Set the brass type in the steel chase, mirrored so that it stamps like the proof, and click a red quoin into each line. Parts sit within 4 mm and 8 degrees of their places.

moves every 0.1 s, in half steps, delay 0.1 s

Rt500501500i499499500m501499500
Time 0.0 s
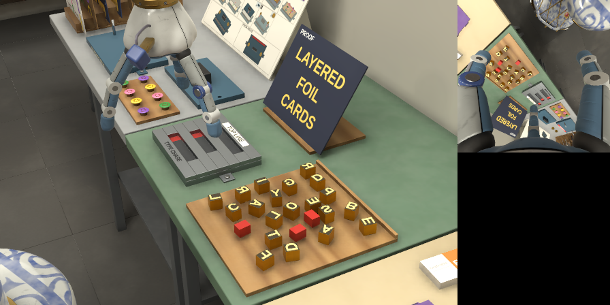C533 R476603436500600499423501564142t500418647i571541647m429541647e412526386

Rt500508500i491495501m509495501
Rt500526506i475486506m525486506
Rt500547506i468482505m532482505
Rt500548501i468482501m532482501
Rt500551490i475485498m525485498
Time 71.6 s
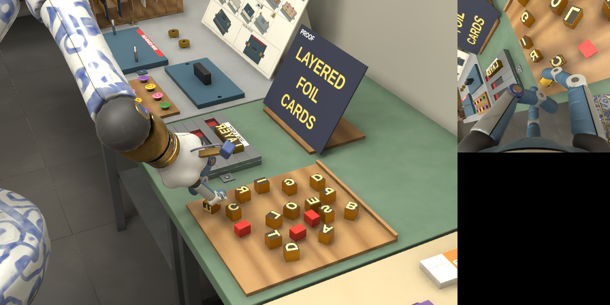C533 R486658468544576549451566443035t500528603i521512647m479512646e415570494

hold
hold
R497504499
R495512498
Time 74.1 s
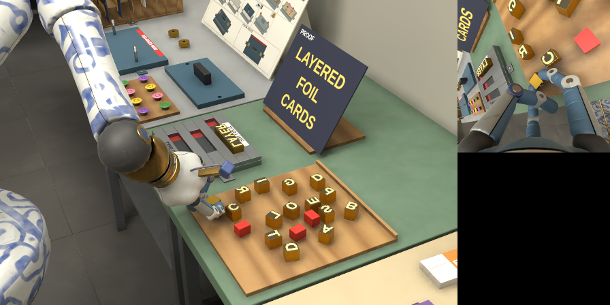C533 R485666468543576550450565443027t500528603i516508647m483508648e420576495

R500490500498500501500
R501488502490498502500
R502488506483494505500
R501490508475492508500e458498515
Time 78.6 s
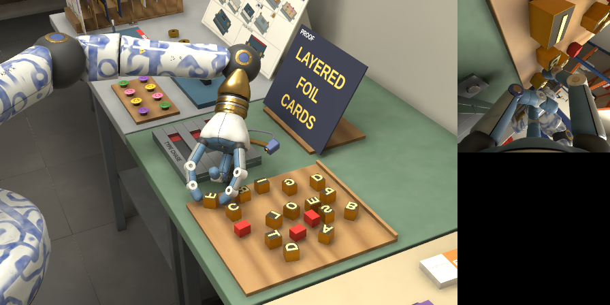C533 R486669473479566428482424437038t500528603i523512646m476513648e420615503

Ri499500500
hold
Ri499500500
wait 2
R499494498504500498500
R499488498508500499500
R499480498514498497500
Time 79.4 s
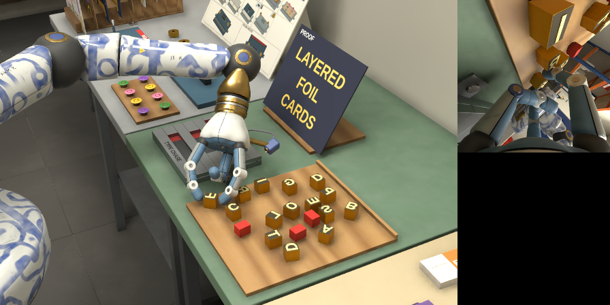C533 R486669473479566428481425436036t500528603i521512646m478513647e420614503

R499474498522498495500
R499472498533498491500e471448508
R498472496541498490500e472440505
R498476494545496488500
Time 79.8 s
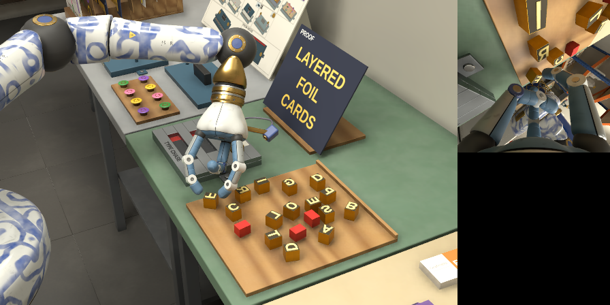C533 R486664473483578440480438425036t500528603i521512646m478513647e416605504

R498480494547496487500
R498486494549498487500
R497492493545498488500
R497494493539498490500e496446484
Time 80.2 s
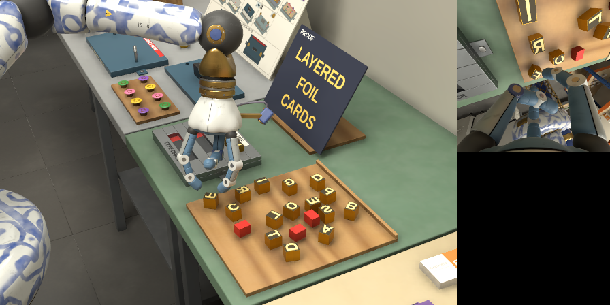C533 R486660473492595471477470407036t500529603i521512646m478513647e411590503

R498494494533498491500
R500496496525498492500
R498498496517498495500
R499498498509500496500
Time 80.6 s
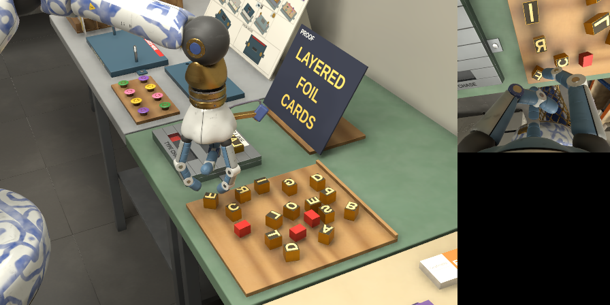C533 R485660472499600496478496403036t500528603i521512646m478513647e410579500

hold
R500500500500500500500
hold
hold
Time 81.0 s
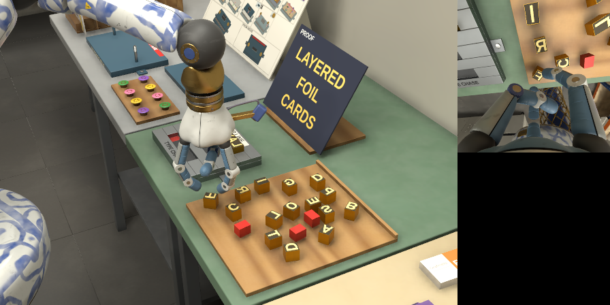C533 R485659472500600500478500403036t500529603i521512646m478513647e410577499

Re507456475
Re514416449
Re519408436
Re523416430
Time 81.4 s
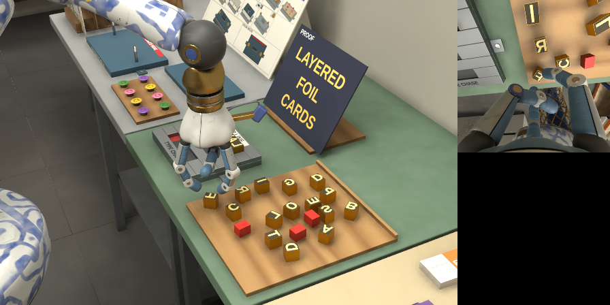C533 R485660472500600500478500403036t500528603i521512646m478513647e412568494

R500498500e525428429
Re527440429
Re527448429
Re528458430
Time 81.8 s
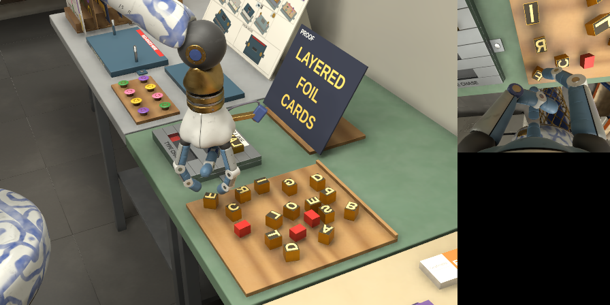C533 R485660472500600500478500402036t500528603i521512646m478513647e417552479

Re527466435
Re527472439
R499498498e526478442
Re524484447
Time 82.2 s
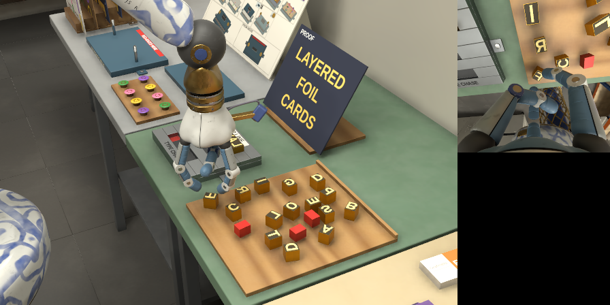C533 R485660472500600500478500402036t500528603i521512646m478513647e424543461

R500498500
hold
hold
hold
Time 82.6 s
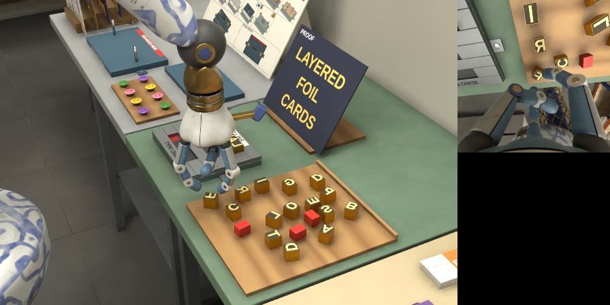C533 R485659472500600500478500403036t500528603i521512646m478513647e426542458

R499508498
R499518498
R500522500
R498520501500502500500
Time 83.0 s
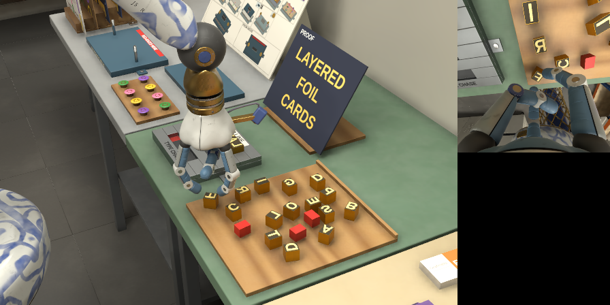C533 R485661472500600500478500402036t500529603i521512646m478513647e427543458

R498516501
R500510500
hold
hold
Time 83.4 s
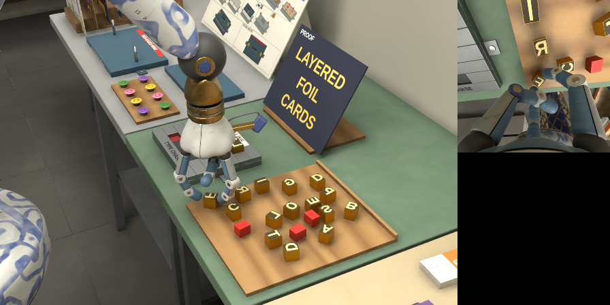C533 R485665472500600500477500403036t500528603i521512646m478513647e428545459

hold
Ri495497500m505497500
hold
R500500500
hold
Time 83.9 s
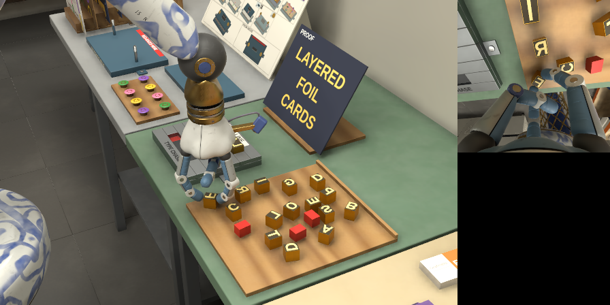C533 R485665472500600500477500403032t500528603i519511647m481511647e428545459

Ri497499500m503498500
Ri496499500m505498499
Ri495499499m506498498
Ri494499498m507498497
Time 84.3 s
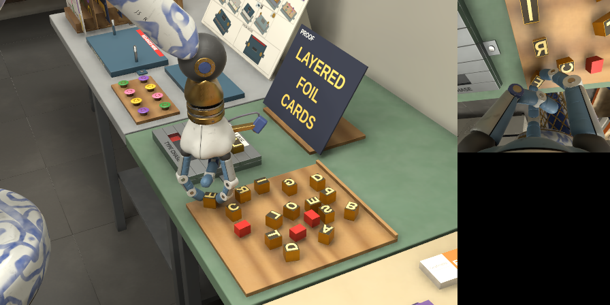C533 R485665472500600500477500403029t500528603i517510647m482509647e428545459

Ri494499497
Rm507499496
hold
hold
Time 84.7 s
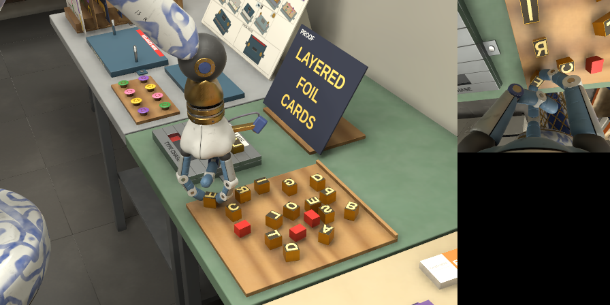C533 R485665472500600500477500403028t500528603i517509647m483509647e428545459

R500484500
R500468500e488486486
R500460500500498500500e484484483
R500460504498496501500e485486489
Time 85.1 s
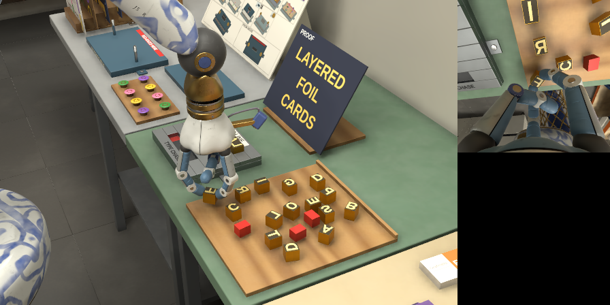C533 R485662472500600500477500403029t500529603i517509647m483508646e427543458

R498468522500490500500
R496480543500480500500
R494490569500466500500
R491494594500456500500
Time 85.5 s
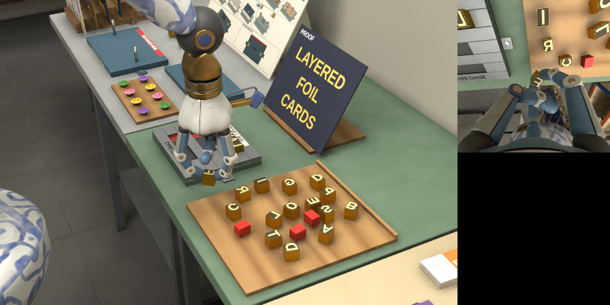C533 R485655477500600500485500401028t500528603i517509647m483508646e424541457

R490498603500452500500
R490502603500450500500
R491508594500454500500
R492510585502460499500
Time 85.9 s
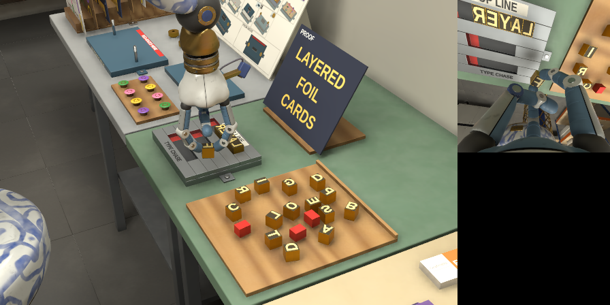C533 R483655498500600499520499402029t500529603i517509647m484508646e425546465

R495510562502470499500
R496510538502482499500
R498506516503492501500
hold
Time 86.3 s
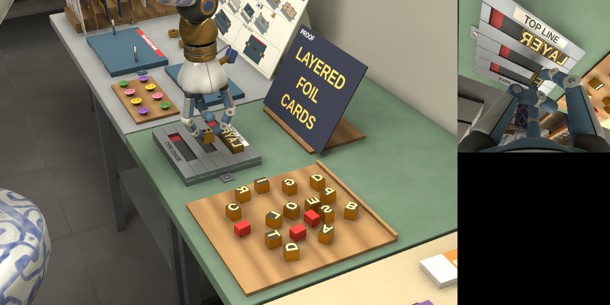C533 R482657512500600500542499409028t500528603i517509647m484508646e426551471

R500498500
R500498500
R500500500499500498500
R501504497502496495500
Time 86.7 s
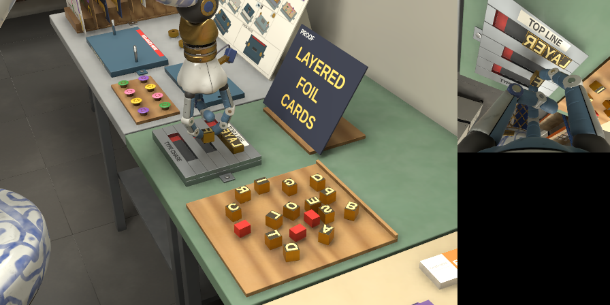C533 R482658513500600500543500410028t500528603i517509647m484508646e427551471

R501510497503494492500
R503516497504496494500
R503522497501498497500
R501520497
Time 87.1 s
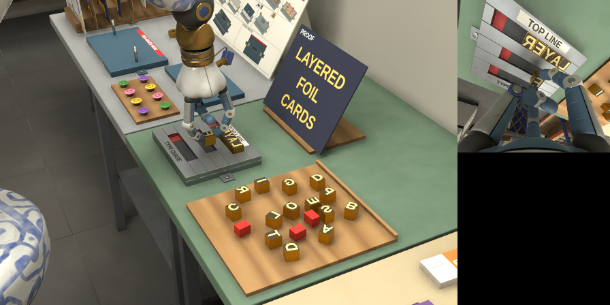C533 R482660513504600502546500411028t500528603i517509647m484508646e426551471

R500516500
R500512500
R500510500
hold
